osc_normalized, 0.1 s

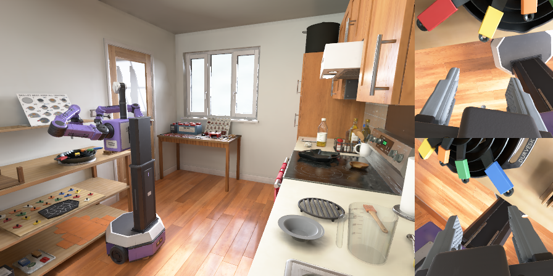R 406 -63 252, -25 47 -85, 42 -73 -53, 60. L 309 248 249, 1 0 -100, -41 -91 0, 60. Base. Camera -1265 1535 574, 34 -92 -19, -94 -34 0

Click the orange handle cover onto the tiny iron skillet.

[0.000, 0.000, 0.000, 0.000, 0.000, 0.000, -0.27, 0.000, 0.000, 0.000, 0.000, 0.000, 0.000, -0.28, 0.000, 0.000, 0.000]
